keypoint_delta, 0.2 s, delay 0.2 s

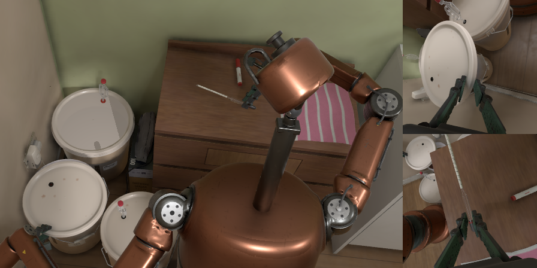R 316 1334 1011, -31 95 -4, 12 8 99, 14. L -395 1641 585, 17 81 56, -24 58 -78, 24. Camera 2173, 9 84 54, 99 -11 0

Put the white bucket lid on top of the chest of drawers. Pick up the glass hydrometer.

R506502492472487499471489490 L520401528516485516506513478
